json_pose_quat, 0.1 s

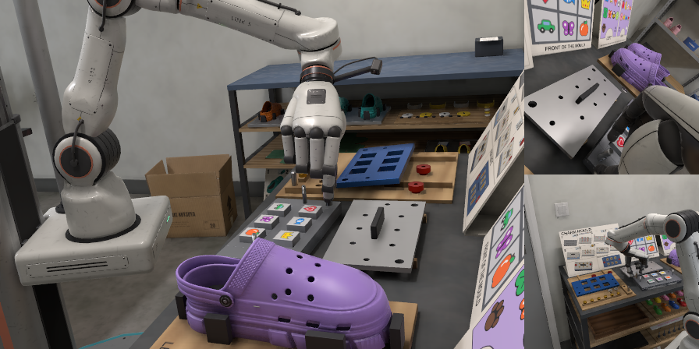R 566 -212 861, -4 -6 -100, -17 -98 6, 24, tips 21 35 177, 22 99 178, 9 62 104, -14 58 93, -30 55 84. Base. Camera 481 -1199 1224, -3 95 -31, 99 0 -11
{"arm": {"position": [0.566, -0.212, 0.861], "rotation": [0.029, 0.996, -0.088, -0.020], "gripper": 0.024, "thumb": [0.021, 0.035, 0.177], "index": [0.022, 0.099, 0.178], "middle": [0.009, 0.062, 0.104], "ring": [-0.014, 0.058, 0.093], "little": [-0.030, 0.055, 0.084]}, "base": [0.000, 0.000, 0.000]}

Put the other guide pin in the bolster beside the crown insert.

{"arm": {"position": [0.566, -0.213, 0.868], "thumb": [0.022, 0.035, 0.177], "index": [0.021, 0.098, 0.178], "middle": [0.009, 0.062, 0.105], "little": [-0.030, 0.056, 0.084]}}
